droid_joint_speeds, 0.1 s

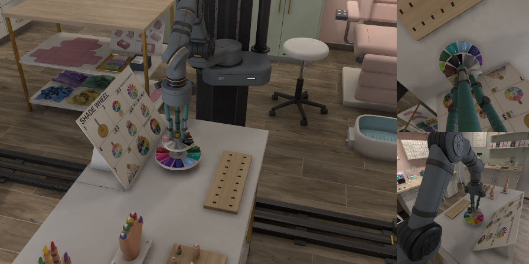R joints 47 -35 30 94 -18 66 -120, 543 -198 137, 0 0 -100, 100 -1 0, 32. Torso joints 703. Base. Camera 1769 -139 985, -82 1 -57, 1 100 1

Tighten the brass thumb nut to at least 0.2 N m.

[0.27, -0.33, 0.08, -0.13, -0.01, 0.06, -0.61, 1.00, 0.003, 0.000, 0.000, 0.00]
